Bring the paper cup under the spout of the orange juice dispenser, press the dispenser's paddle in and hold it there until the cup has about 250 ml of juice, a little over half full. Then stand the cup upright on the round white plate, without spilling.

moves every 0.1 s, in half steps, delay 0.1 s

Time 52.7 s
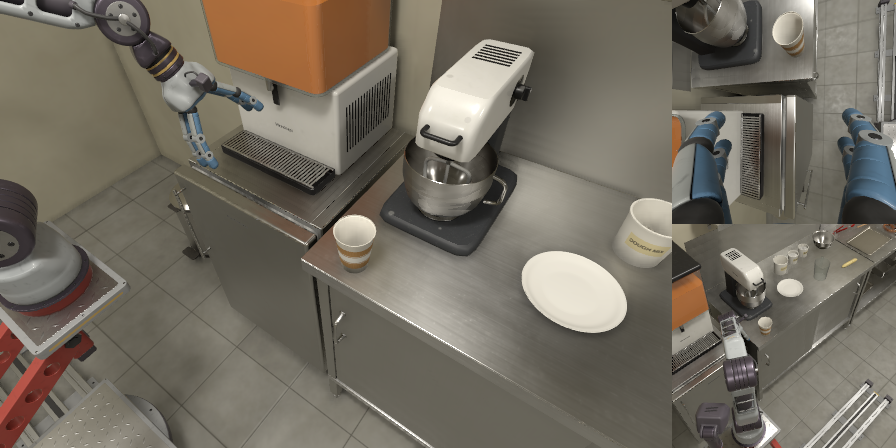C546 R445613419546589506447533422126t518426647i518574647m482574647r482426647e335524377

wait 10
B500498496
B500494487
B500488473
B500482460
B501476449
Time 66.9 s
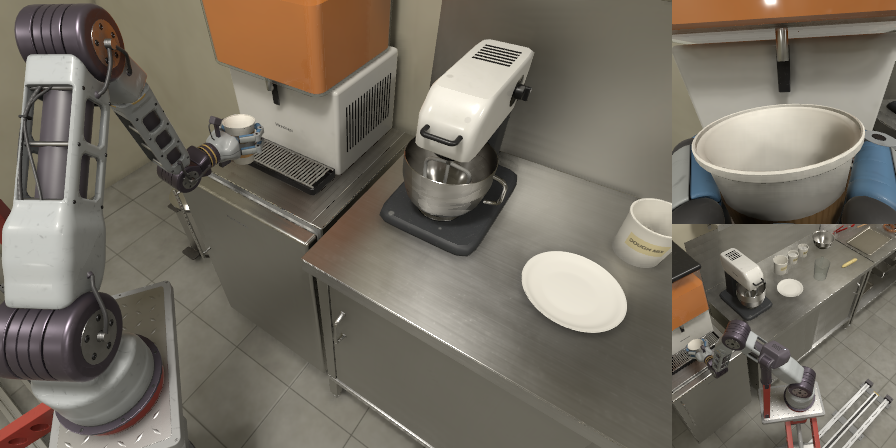C546 R440655487558508581581502442039t518469633i518524629m482520628r482479628e401561402

R534496548487500511500
R537496553487500511500
R536496552487500511500
R530496543490500507500
R524496535495500504500
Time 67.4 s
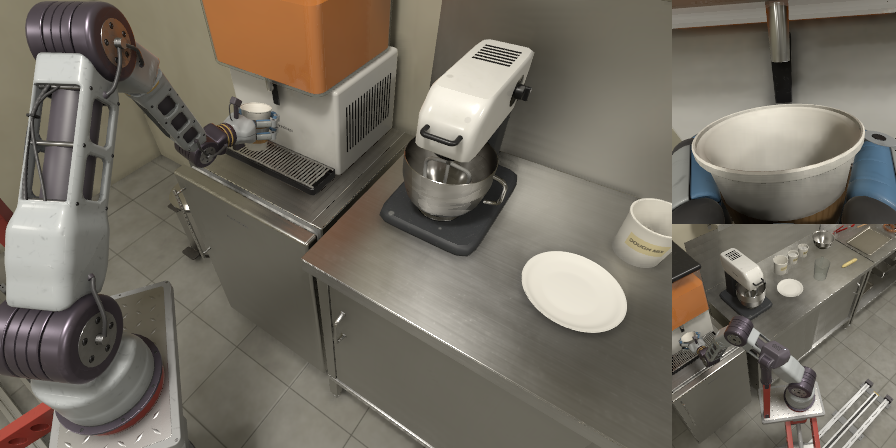C546 R449655500557521580581503441039t518469633i518524629m482520628r482479628e406560400

R517500527
R516500519
R513500518
R513500518
R511500513
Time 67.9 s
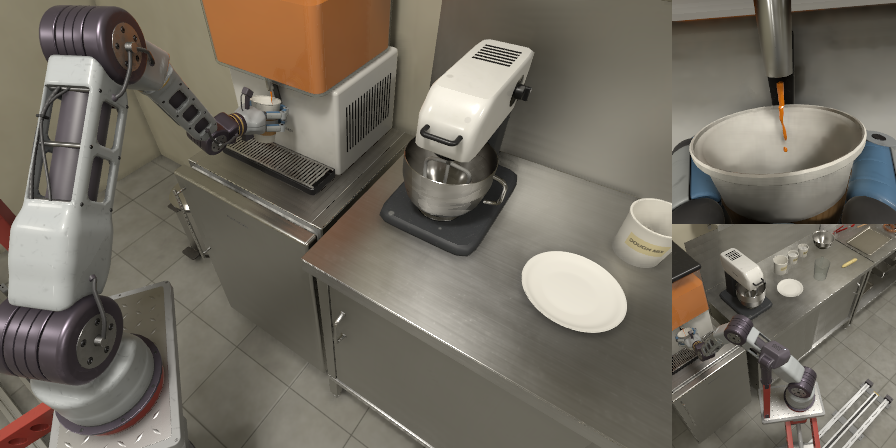C546 R454654507556524579581504441039t518469633i518524629m482520628r482479628e409562402

hold
hold
hold
hold
hold
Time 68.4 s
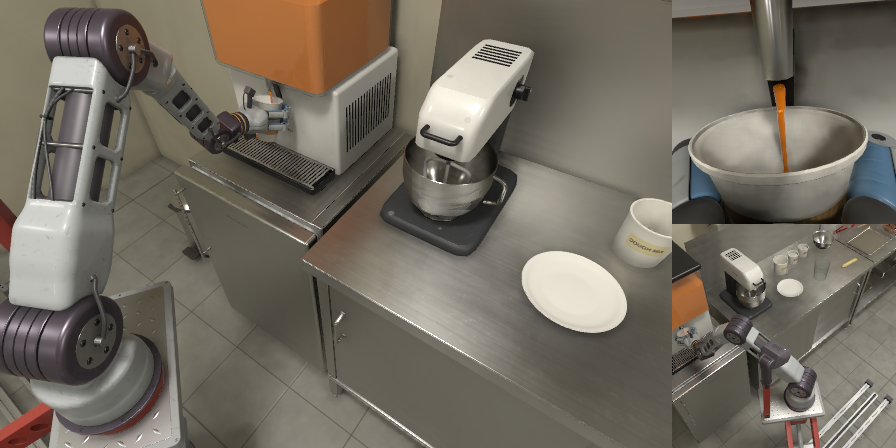C546 R455655508556523579581503441038t518469633i518523629m482520628r482479628e410563402

R502498504
hold
hold
hold
hold
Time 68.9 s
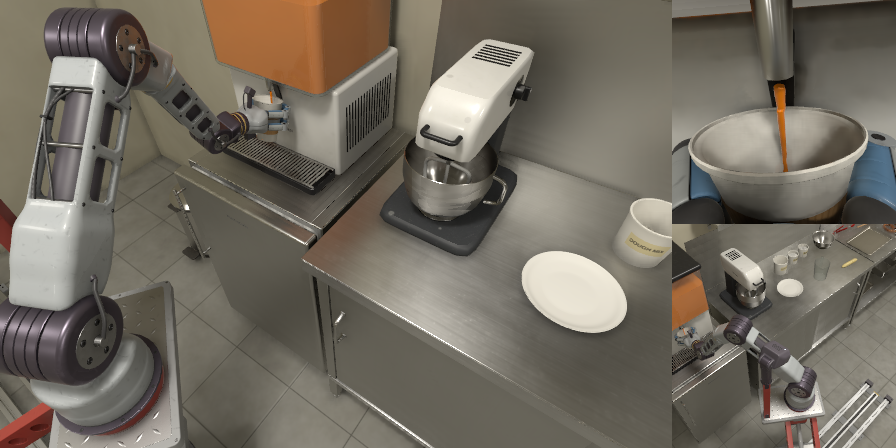C546 R455655508556523579581504441038t518470633i518523629m482520628r482479628e410563402

hold
hold
hold
hold
hold
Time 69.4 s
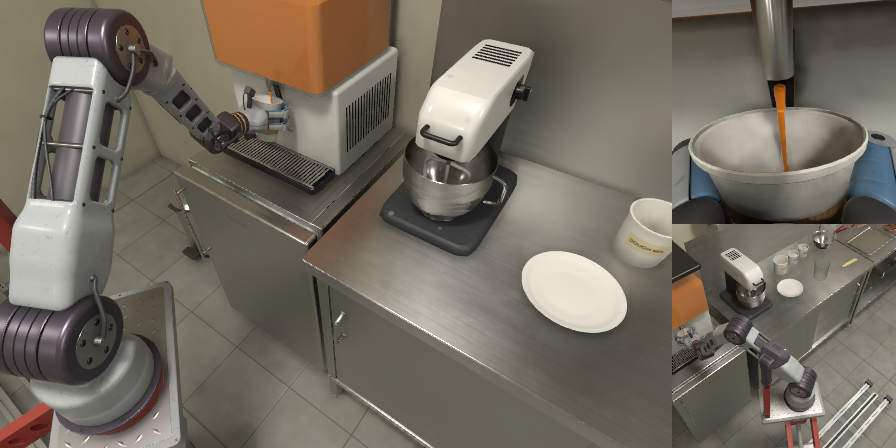C546 R455655508556523579581504441038t518470633i518523629m482520628r482479628e410563402

hold
hold
hold
hold
hold
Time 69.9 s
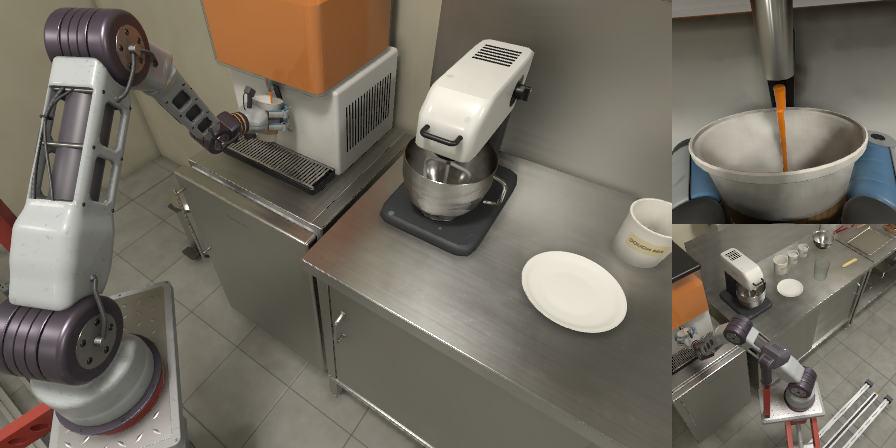C546 R455655508556523579581504441038t518470632i518523629m482520628r482479628e410563402

hold
hold
hold
hold
hold
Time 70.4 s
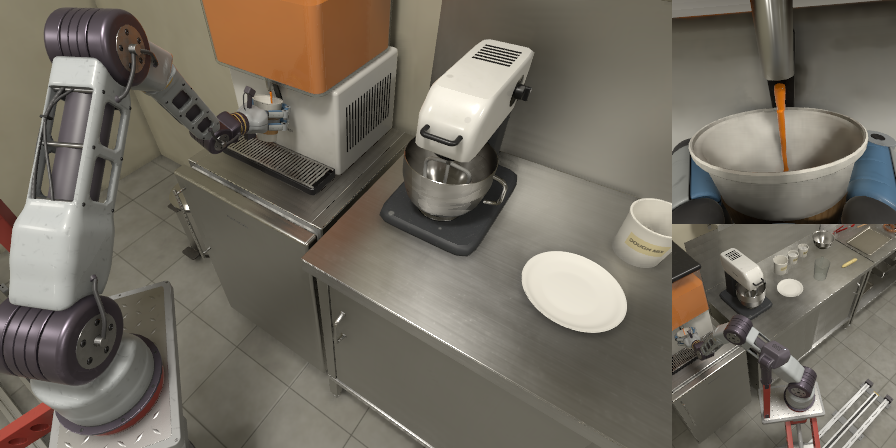C546 R455655508556523579581504441037t518470632i518523629m482520628r482479628e410563402

hold
hold
hold
hold
hold
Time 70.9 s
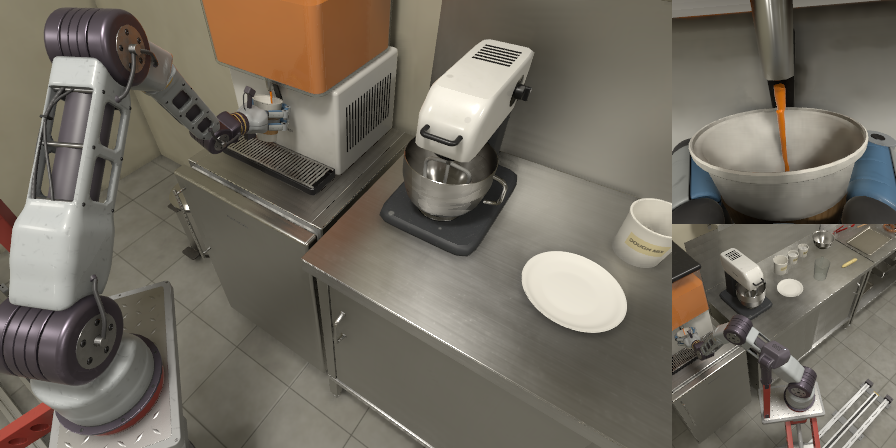C546 R455655508556523579581504441037t518470632i518523629m482520628r482479628e410563402

hold
hold
hold
hold
hold
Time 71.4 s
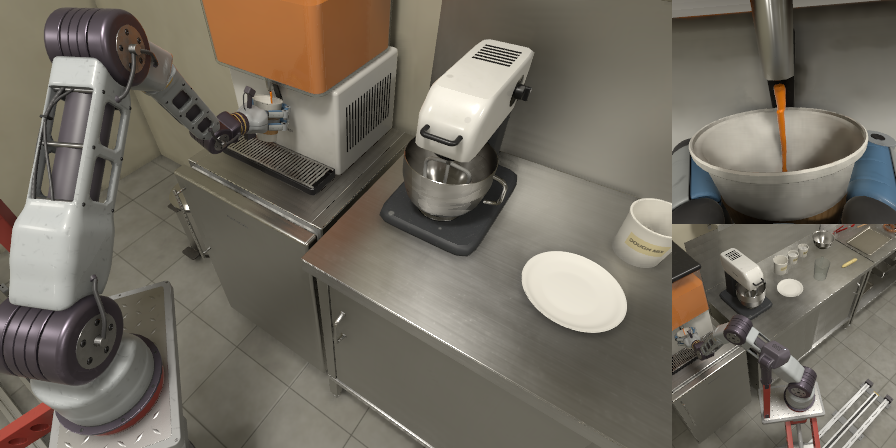C546 R455655508556523579581504441037t518470632i518523629m482520628r482479628e410563402

hold
hold
hold
hold
hold
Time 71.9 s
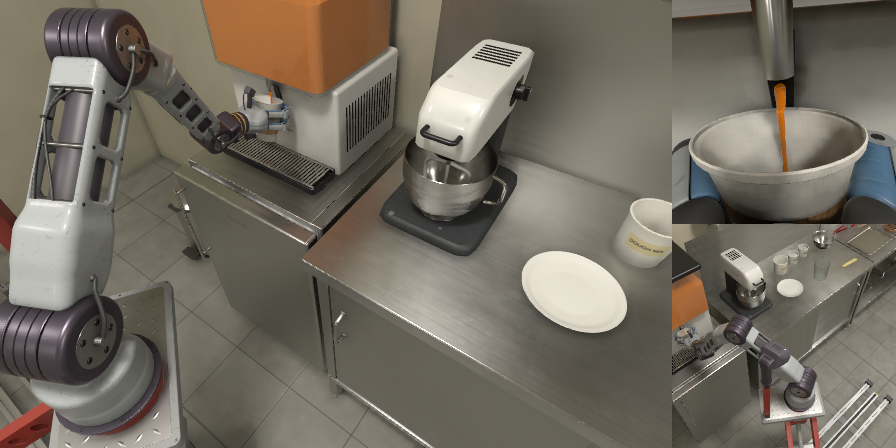C546 R455655508556523579581504441037t518470632i518523629m482520628r482479628e410563402

hold
hold
hold
hold
hold
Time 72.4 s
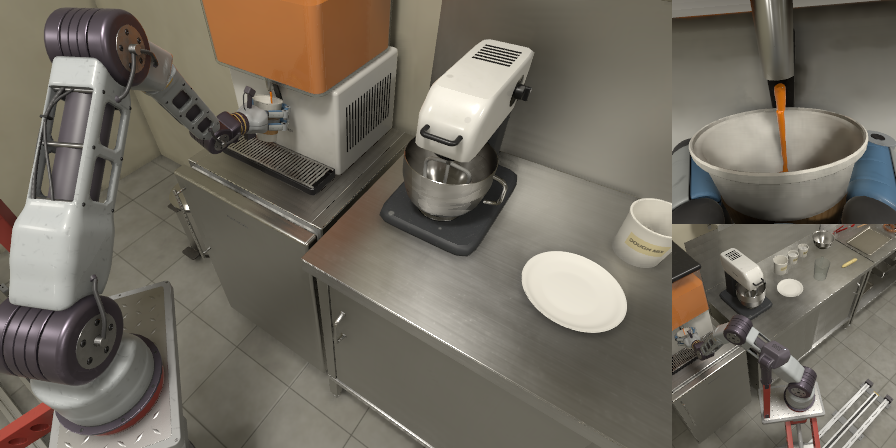C546 R455655508556523579581504441037t518470632i518523629m482520628r482479628e410563402

hold
hold
hold
hold
hold
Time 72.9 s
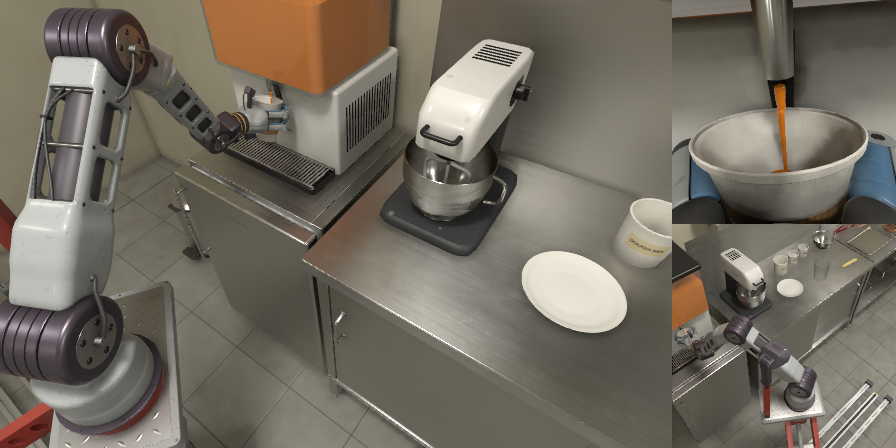C546 R455655508556523579581504441037t518470632i518523629m482520628r482479628e410563402

hold
hold
hold
hold
hold
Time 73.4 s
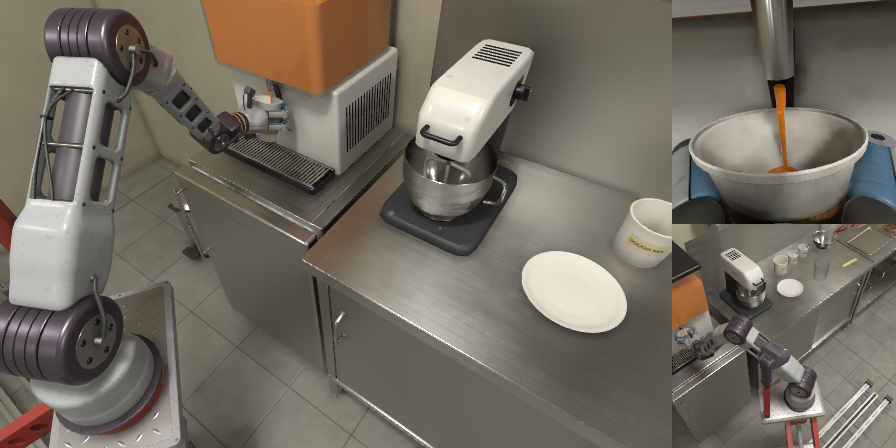C546 R455655508556523579581504441037t518470632i518523629m482520628r482479628e410563402

hold
hold
hold
hold
hold
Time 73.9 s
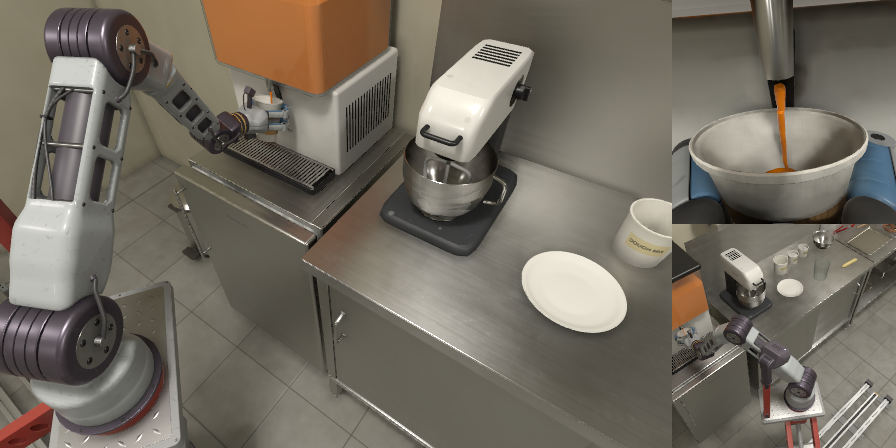C546 R455655508556523579581504441037t518470632i518523629m482520628r482479628e410563402

hold
hold
hold
hold
hold
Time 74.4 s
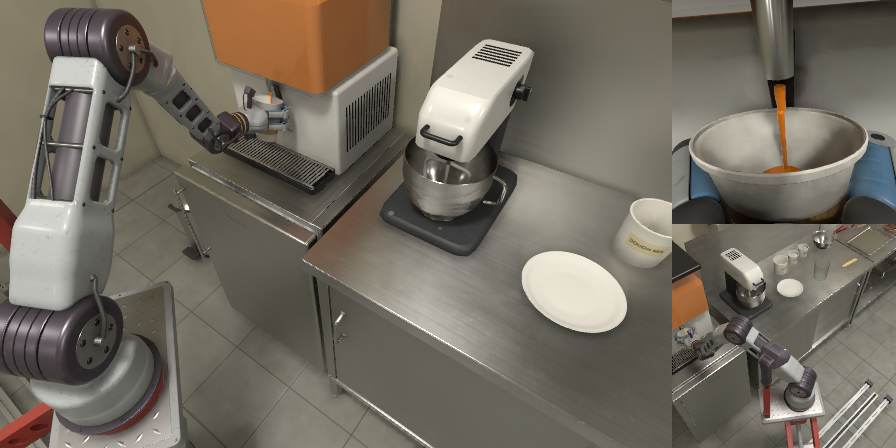C546 R455655508556523579581504441037t518470632i518523629m482520628r482479628e410563402

hold
hold
hold
hold
hold
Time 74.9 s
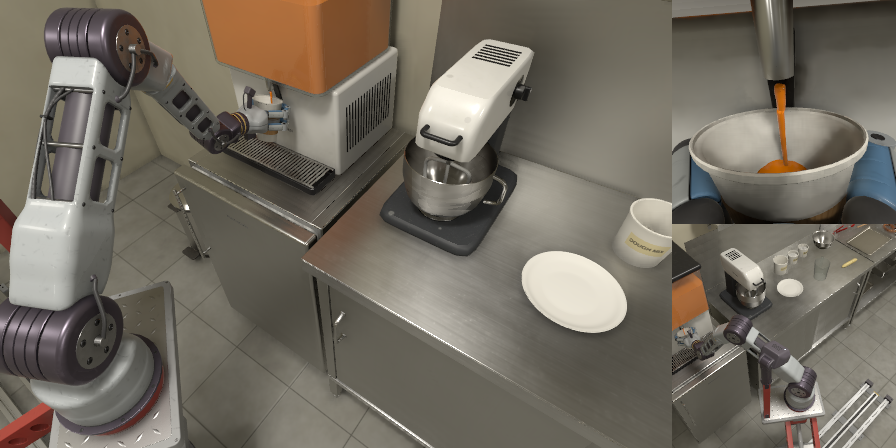C546 R455655508556523579581504441037t518470632i518523629m482520628r482479628e410563402

hold
hold
Ri500497499m500501501r500502499
hold
hold
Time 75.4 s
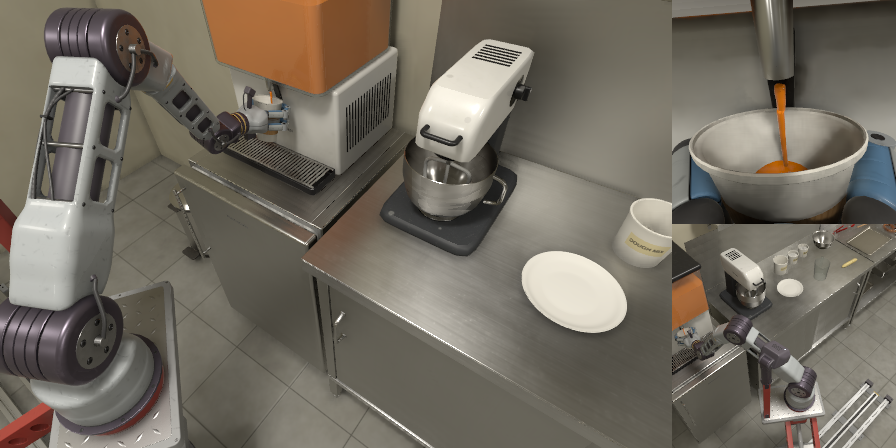C546 R455655508556523579581504441037t518470632i518523629m482520628r482480628e410563402

Rm500499500
hold
hold
hold
hold
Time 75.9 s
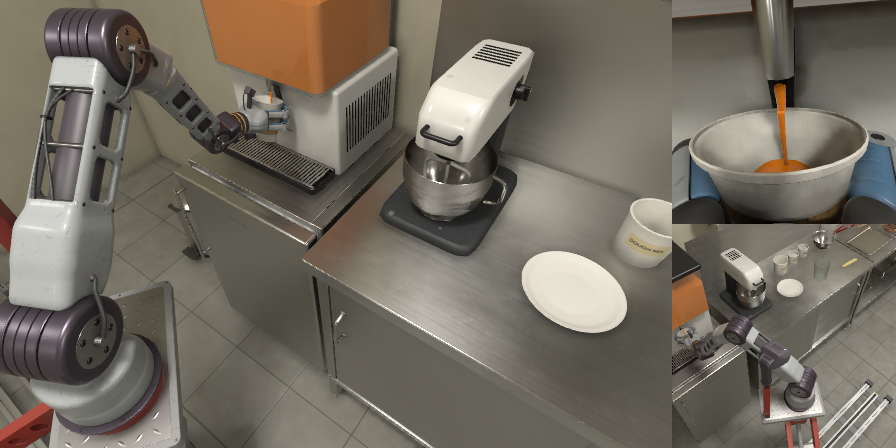C546 R455655508556523579581504441037t518470632i518523629m482520628r482480628e410563402

hold
hold
hold
hold
hold
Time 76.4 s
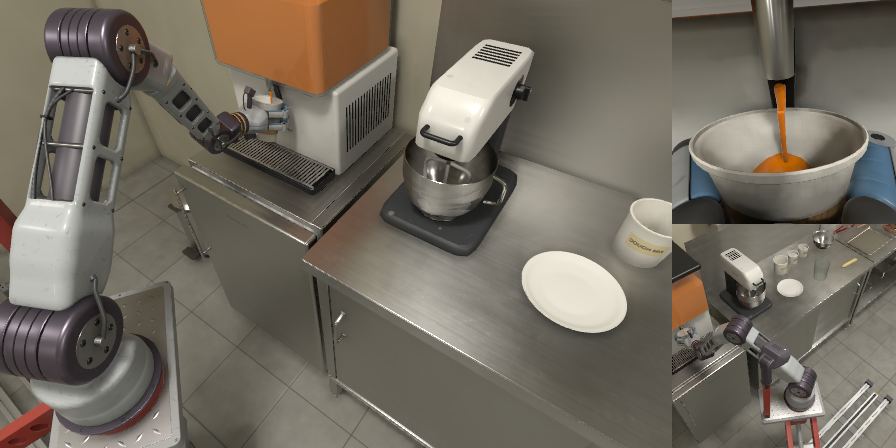C546 R455655508556523579581504441037t518470632i518523629m482519628r482480628e410563402

hold
hold
Ri500497500m500499499
hold
hold
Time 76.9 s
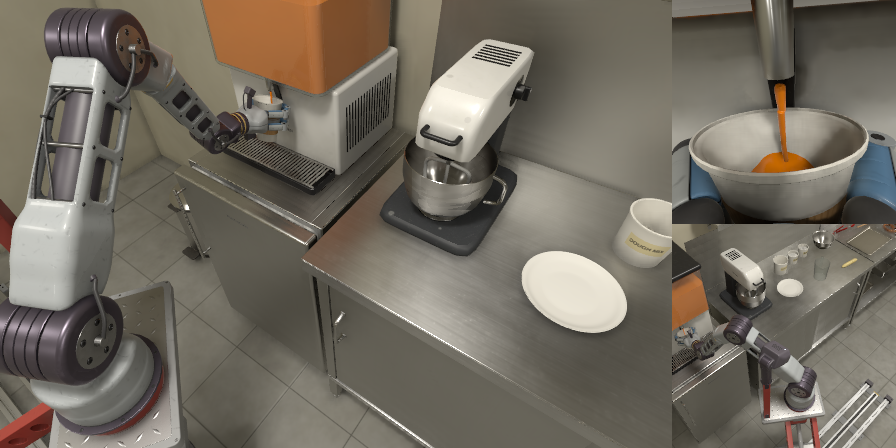C546 R455655508556523579581503441037t518470632i518523629m482519628r482480628e410563402

hold
hold
hold
hold
hold
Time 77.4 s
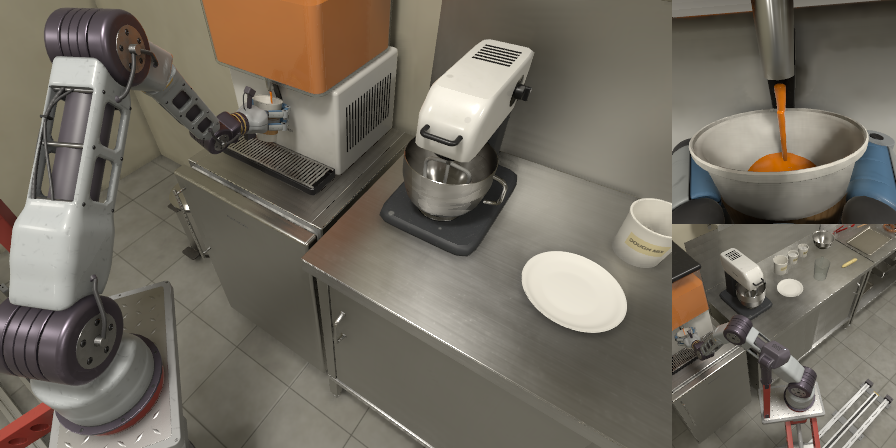C546 R455655508556523579581503441037t518470632i518523630m482519627r482480628e410563402

hold
hold
hold
hold
hold
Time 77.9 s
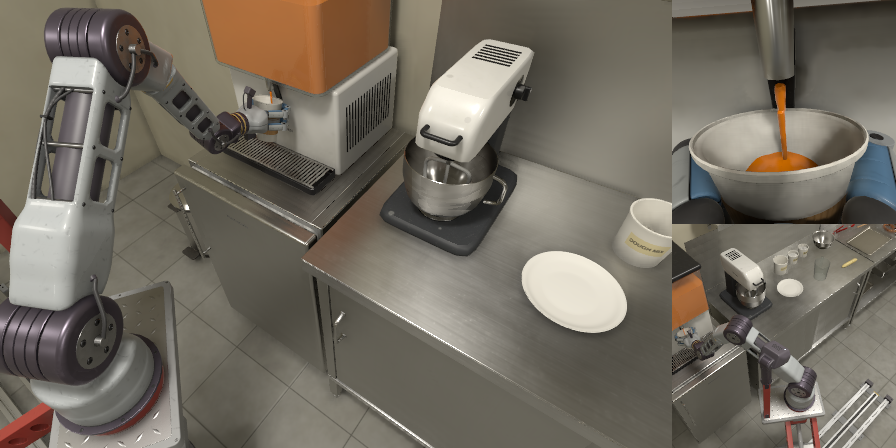C546 R455655508556523579581503441037t518470632i518523630m482519627r482480628e410563402

hold
hold
hold
hold
hold
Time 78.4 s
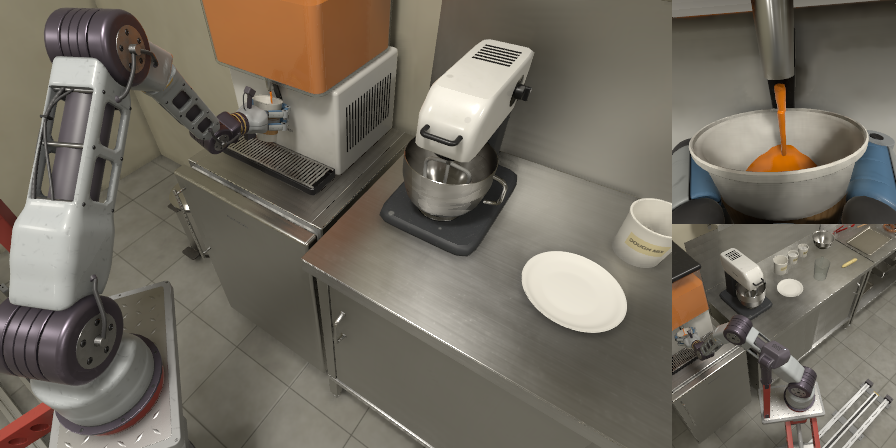C546 R455655508556523579581503441037t518470632i518523630m482519627r482480628e410563402

hold
hold
hold
hold
hold
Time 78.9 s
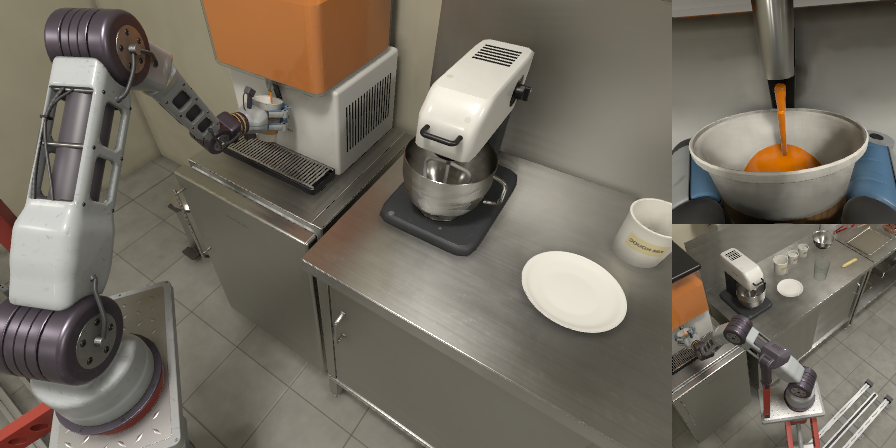C546 R455655508556523579581503441037t518470632i518523630m482519627r482480628e409563402

hold
hold
hold
hold
hold
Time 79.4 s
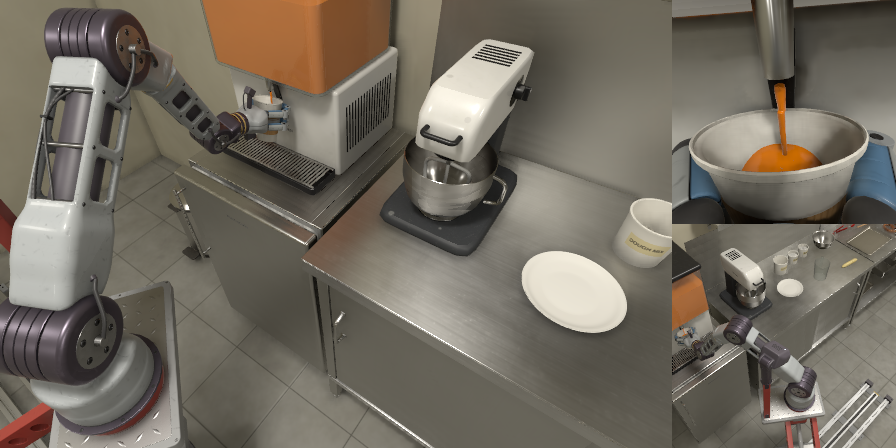C546 R455655508556523579581503441037t518470632i518523630m482519627r482480628e410563402

hold
hold
hold
hold
hold
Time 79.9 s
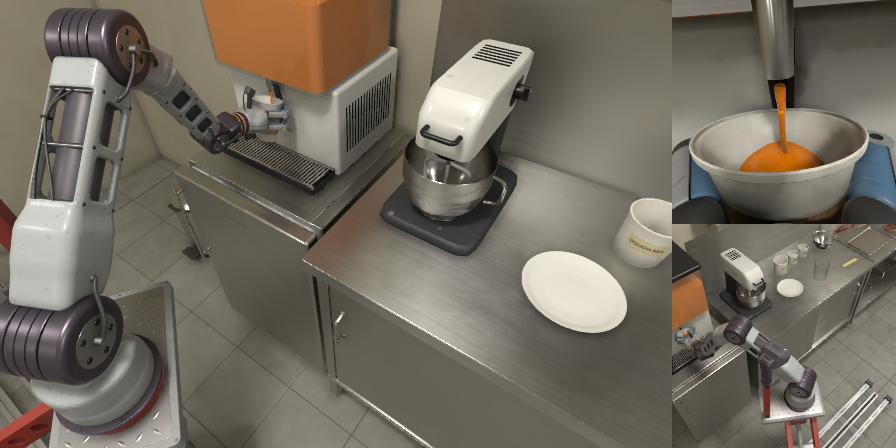C546 R455655508556523579581503441037t518470632i518523630m482519627r482480628e410563402

hold
hold
hold
hold
hold
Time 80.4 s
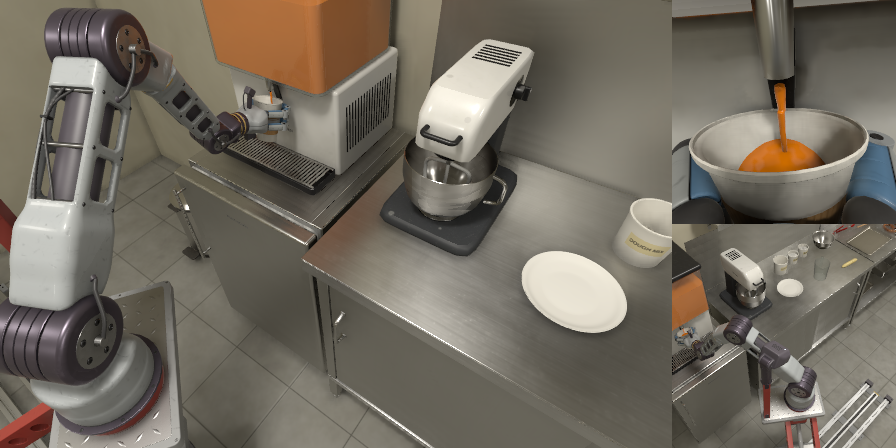C546 R455655508556523579581503441037t518470632i518523630m482519627r482480628e410563402

hold
hold
hold
hold
hold
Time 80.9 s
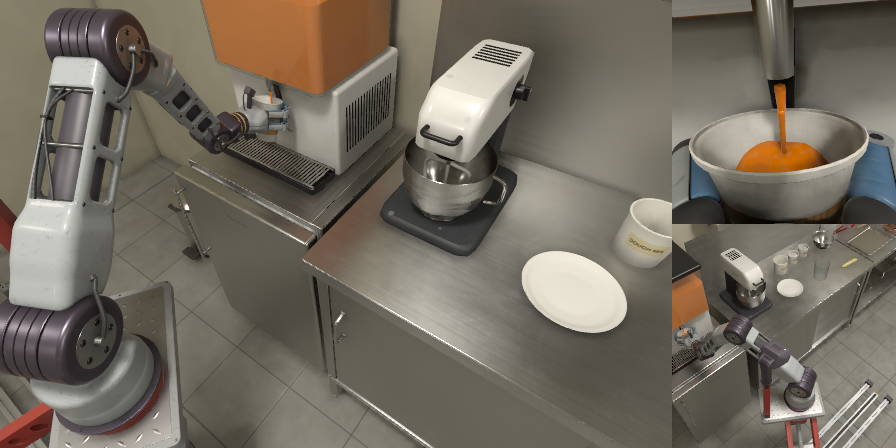C546 R455655508556523579581503441037t518470632i518523630m482519627r482480628e410563402

hold
hold
hold
hold
hold
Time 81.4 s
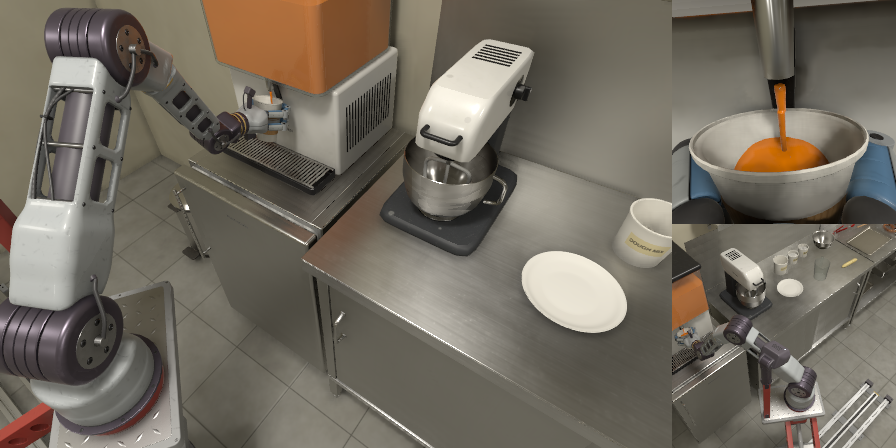C546 R455655508556523579581503441037t518470632i518523630m482519627r482480628e410563402

hold
hold
hold
R497498493
R489498481
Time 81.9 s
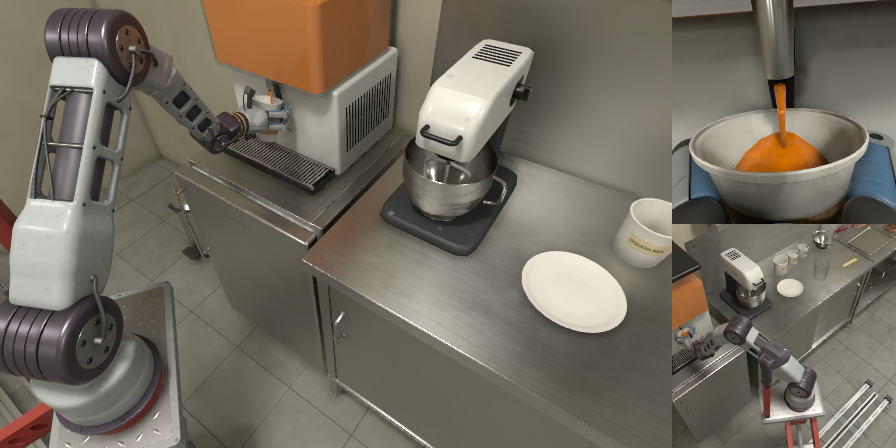C546 R455655508556523579581503441037t518470632i518523630m482519627r482480628e410563402

R483498473
R478498468502500499500
R469502455508500494500i500497498m500502501
R461506443514500491500
R467506432515500490500
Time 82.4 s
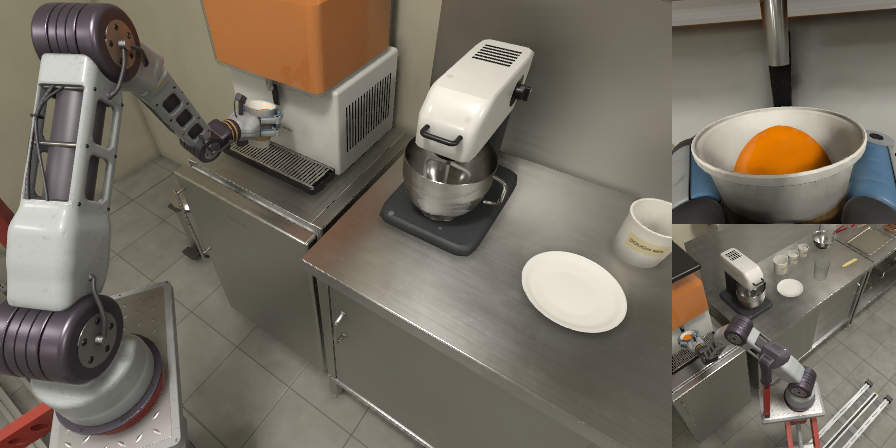C546 R450655500557520580581503442037t518470633i518523630m482519627r482480628e407561401

R481506423515500490500
R504506416514498491500
R527506409508496494500
R546504407505494496500i500497499m500499500
R556504409504494498500
